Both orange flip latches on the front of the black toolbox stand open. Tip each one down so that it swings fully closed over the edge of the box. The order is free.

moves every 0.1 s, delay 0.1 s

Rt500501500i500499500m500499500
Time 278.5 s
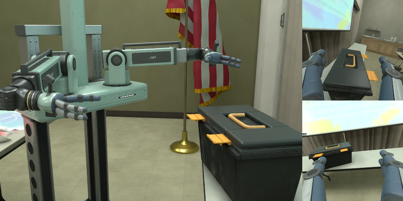C513 R456555467599507491491507401126t500425646i512574647m488574647e396548497 L580537590516507401402489484126t500575645i512426647m488426647e546534647

R504500500498499501500t500512500i500488500m500488500
R509501502496498502500
R521502504490496504500t500511499i500489499m500489499
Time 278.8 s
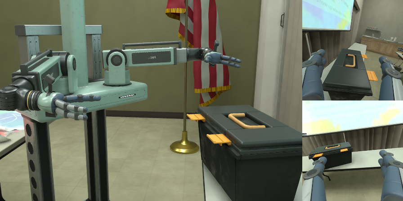C513 R456555467599507492491506401125t500428646i512570647m488570647e396548497 L580537590516507401402489484126t500575645i512426647m488426647e546534647

R535503506485494507500t500507499i500490499m500490499 L500499500
R549504508478491510500t500506500i500490500m500490500
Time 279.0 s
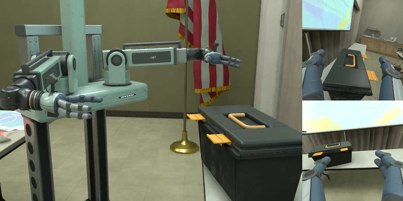C513 R458556468599509493493502400107t500437646i512561647m488561647e398547497 L580537590516507401402489484126t500575645i512426647m488426647e546534647

R559504510473489512500t500506500i500495500m500495500
R565504512470487513500t500506500i500496500m500496500
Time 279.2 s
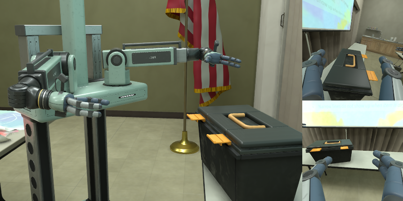C513 R468557470599515497499487401096t500442646i512554647m488554647e408545495 L580537590516507401402489484126t500575645i512426647m488426647e546534647

R568503513469487513500t500499500i500496500m500496500
R569502513468487513500t500511501i500486500m500486500
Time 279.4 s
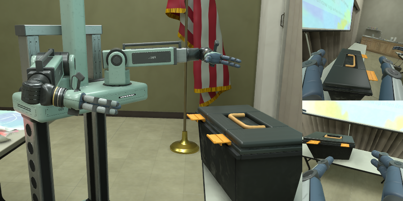C513 R476558471598521501506474404092t500444646i512553647m488553647e412543495 L580537590516507401402489484126t500575645i512426647m488426647e546534647

R569502513468487514500t500502500i500499500m500499500
R569503513468487514500t500512500i500493500m500493500
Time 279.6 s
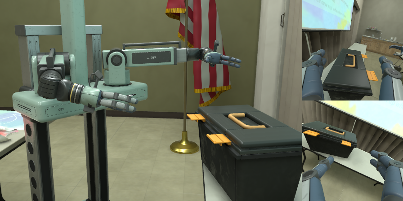C513 R491559474595531504519454413081t500448646i512546647m488546647e428538495 L580537590516507401402489484126t500575645i512426647m488426647e546534647

R569503514468487514500t500498499i500506500m500506500
R569504514468487513500
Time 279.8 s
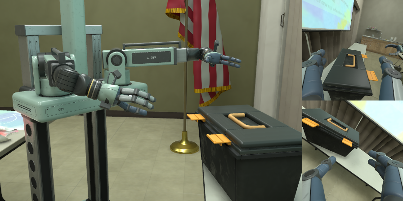C513 R500559475592538505527444422079t500450646i512547647m488547647e433536495 L580537590516507401402489484126t500575645i512426647m488426647e546534647

R569505514469487513500
R569506514469487513500
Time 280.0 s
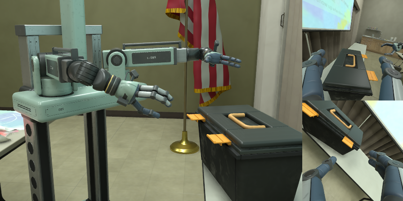C513 R511560477588546504538433436082t500450646i512549647m488549647e445533496 L580537590516507401402489484126t500575645i512426647m488426647e546534647

R569508514469487514500t500499500
R569510514468487514500
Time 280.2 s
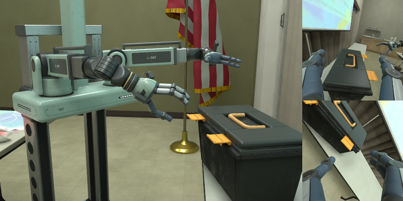C513 R526562480583556501550426456086t500448645i512551647m488551647e463529499 L580537590516507401402489484126t500575645i512426647m488426647e546534647

R569512515468487513500
R566514514470488512500
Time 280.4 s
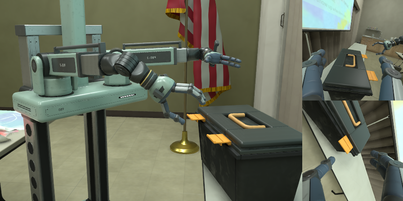C513 R538564482578563496560424474086t500448645i512551647m488551647e476528503 L580537590516507401402489484126t500575645i512426647m488426647e546534647

R560515513472489511500
R548514510478491509500
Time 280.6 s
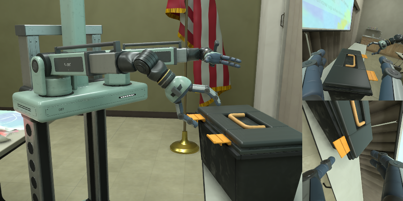C513 R549567484574567490566426492086t500448645i512551647m488551647e487528507 L580537590516507401402489484126t500575645i512426647m488426647e546534647

R534510507484494507500
R519506504491497504500
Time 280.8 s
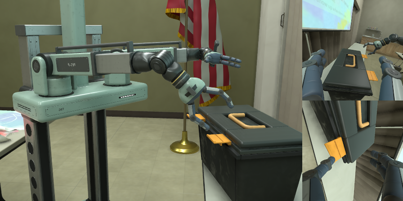C513 R556569485571569486570429503086t500448645i512551647m488551647e492528508 L581537590516507401402489484126t500575645i512426647m488426647e546534647

R508503502
R502501501
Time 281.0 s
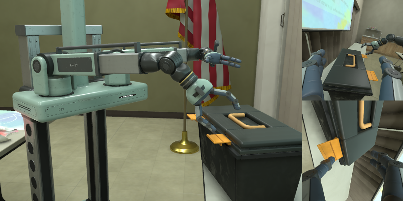C513 R560570486569570483572431510086t500448645i512551647m488551647e497529510 L581537590516507401402489484126t500575645i512426647m488426647e546534647

R500500500
R500499500500500500500 L500499499
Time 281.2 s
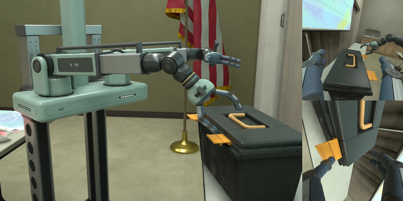C513 R561571486569570483572432511086t500448645i512551647m488551647e498529511 L580537590516507401402489484126t500575645i512426647m488426647e546534647

hold
R499501499t500508500i500493500m500493500
R499506499500499501500t500513500i500488500m500488500
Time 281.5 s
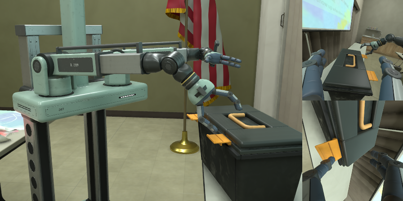C513 R561571487569570483572432511086t500448645i512551647m488551647e498529511 L581537590516507401402489484126t500575645i512426647m488426647e546534647

R499513499500499502500i500488500m500488500
R499522499499499503500i500495500m500495500
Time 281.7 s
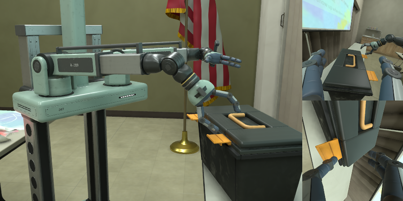C513 R561572486568571483573433511066t500458646i512542647m488542647e498530511 L581537590516507401402489484126t500575645i512426647m488426647e546534647

R500528500499500504500t500504500i500495500m500495500
R501532500t500499500i500499500m500499500
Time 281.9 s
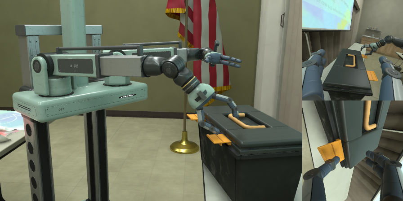C513 R560577486567572483574434512062t500460646i512540647m488540647e499534511 L581537590516507401402489484126t500575645i512426647m488426647e546534647

R503534501t500507499i500493499m500493499
R503535501501500497500t500517497i500486498m500486498
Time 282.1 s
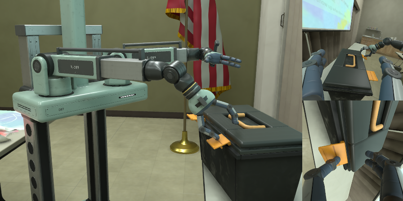C513 R561581486566573482575435512060t500461645i512539647m488539647e499535511 L581537590516507401402489484126t500575645i512426647m488426647e546534647

R503533501502500492500t500524494i500480496m500480496
R501529500502500488500t500496501i500501501m500503501
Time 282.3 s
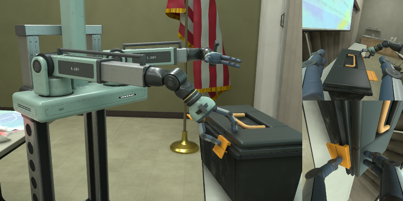C513 R561586486569570483572432511044t500473644i512537646m488531646e499543511 L580537590516507401402489484126t500575645i512426647m488426647e546534647

R501532500503500487500t500488502m500506501
R502532500503499486500t500484503m500504501
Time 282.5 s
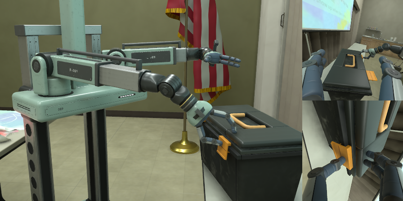C513 R561589486576563483565425510059t500468645i512546646m488541646e495549510 L580537590516507401402489484126t500575645i512426647m488426647e546534647

R503528500503499487500t500493501i500488501m500496501
R502525500503499489500t500499500i500481501m500490501
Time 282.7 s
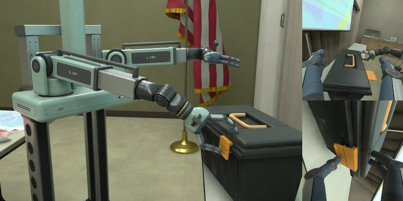C513 R561591486581557484559419509072t500461646i512553646m488548646e493552510 L580537590516507401402489484126t500575645i512426647m488426647e546534647

R503522500502500491500t500502500i500475501m500484501
Ri500470500m500479501
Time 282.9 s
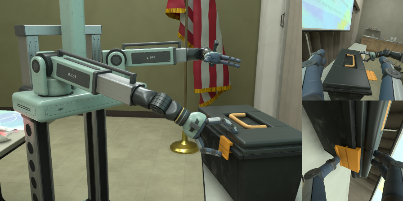C513 R561593486586550485551414508077t500461646i512557646m488553646e490557510 L580537590516507401402489484126t500575645i512426647m488426647e546534647

R503516500t500504499i500488501m500491501
R503514500500499503500t500505499i500491501m500492501
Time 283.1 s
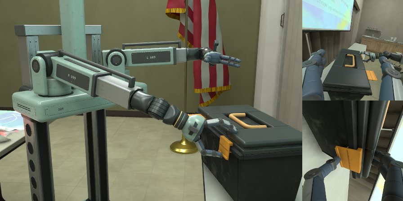C513 R561594487588545485547412507077t500463645i512559646m488555646e488561510 L580537590516507401402489484126t500575645i512426647m488426647e546534647

Ri500492501
hold
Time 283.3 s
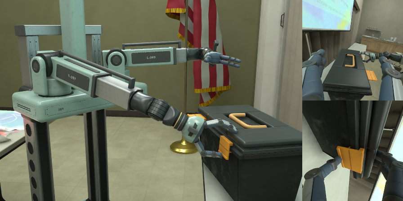C513 R561595486588545485547412507078t500466644i512563645m488559645e488562510 L580537590516507401402489484126t500575645i512426647m488426647e546534647

hold
R504509501501499502500
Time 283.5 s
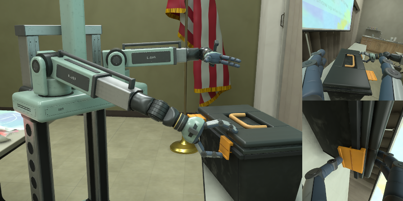C513 R561595486588546485547412508078t500467644i512564645m488561645e488562510 L580537590516507401402489484126t500575645i512426647m488426647e546534647

R505510501501499499500
R505511501501499498500
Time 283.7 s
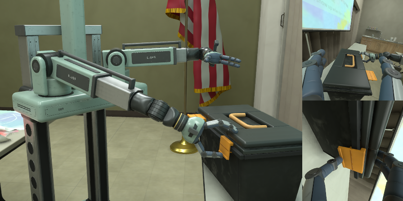C513 R561595486588545485546411507078t500467644i512564645m488561645e488563510 L580537590516507401402489484126t500575645i512426647m488426647e546534647

hold
hold
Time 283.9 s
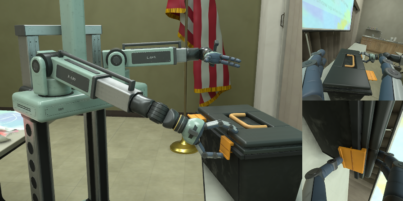C513 R561596486589543485544411507079t500468644i512565645m488562645e488564510 L580537590516507401402489484126t500575645i512426647m488426647e546534647

hold
hold
R504506501501499498500m500484502
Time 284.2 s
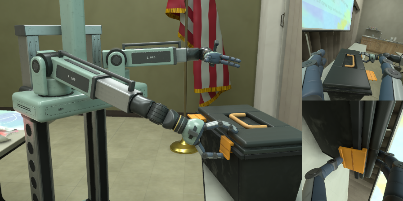C513 R561596486589543485544410507079t500468644i512566645m488563645e488564510 L580537590516507401402489484126t500575645i512426647m488426647e546534647

R504505501502499495500
R504504501502499492500
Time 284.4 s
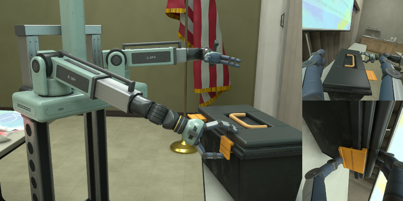C513 R561596486590541485543410507079t500468644i512566645m488562645e488565510 L580537590516507401402489484126t500575645i512426647m488426647e546534647

R503504501502499491500m500485502
Ri500487502
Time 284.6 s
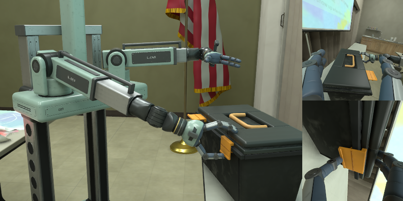C513 R562596487592537486538408506078t500467644i512564645m488561645e487566510 L580537590516507401402489484126t500575645i512426647m488426647e546534647

R502503500501500496500i500489502
hold
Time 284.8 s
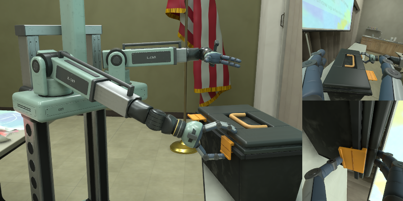C513 R562596487593534486535406506078t500467644i512563645m488561645e486569509 L580537590516507401402489484126t500575645i512426647m488426647e546534647

hold
hold
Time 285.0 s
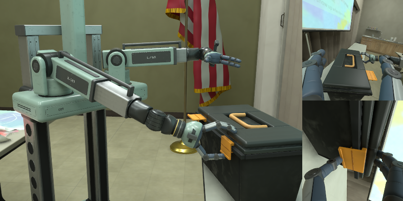C513 R562596487593534486535406506078t500467644i512563645m488560646e486569509 L580537590516507401402489484126t500575645i512426647m488426647e546534647

R501500500500498507500i500492501m500491501
R500495500498497514500i500497500m500497500
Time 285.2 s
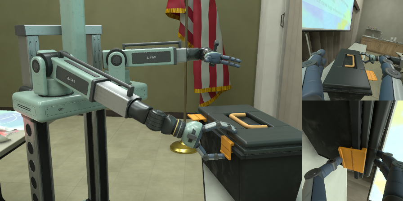C513 R562596487593534486535406506078t500467644i512563645m488560646e486569510 L580537590516507401402489484126t500575645i512426647m488426647e546534647

R500489500497497520500t500499500i500501500m500501500
R500482501496498522500t500497500i500504500m500504500
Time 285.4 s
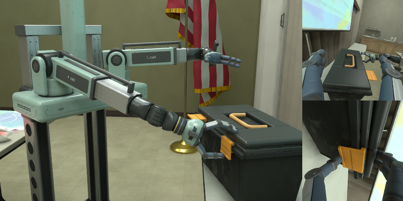C513 R562595487589544488545411508078t500466644i512563645m488560645e488562509 L580537590516507401402489484126t500575645i512426647m488426647e546534647

R500472504496499521500t500494500i500506500m500506500
R498463509497500517500t500488500i500502500m500503500
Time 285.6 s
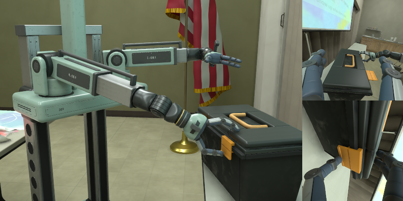C513 R562591487583555488556418510084t500464644i512566645m488563645e491554509 L581537590516507401402489484126t500575645i512426647m488426647e546534647

R496459521498500514500t500483501i500496501m500497501
R494458532499499511500i500492501m500492501
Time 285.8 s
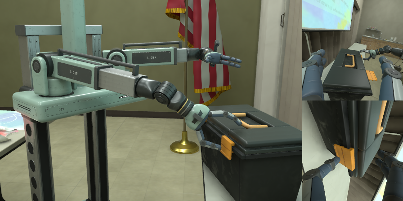C513 R561585490578562487563423511093t500455645i512566645m488564646e493545512 L581537590516507401402489484126t500575645i512426647m488426647e546534647

R493462543500498509500t500491501i500489501m500490501
R492467549501498507500i500490500
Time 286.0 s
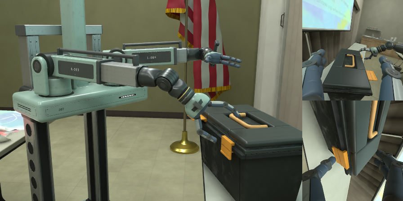C513 R560578497574566488567427512094t500448645i512560646m488558646e494538517 L581537590516507401402489484126t500575645i512426647m488426647e546534647

R491474553502497505500t500498500i500493500m500495500
R490479556502497504500
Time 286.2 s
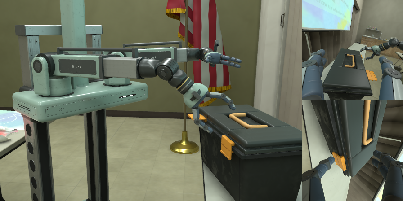C513 R559574503572568489569429512092t500446646i512556646m488555646e494535521 L581537590516507401402489484126t500575645i512426647m488426647e546534647

R489485558502497503500i500498501
R489489559502497502500
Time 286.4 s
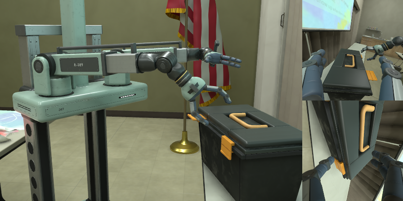C513 R557571515570570491571431513091t500446645i512554646m488553646e492529532 L581537590516507401402489484126t500575645i512426647m488426647e546534647

R489493559503497501500
R489496559503497501500
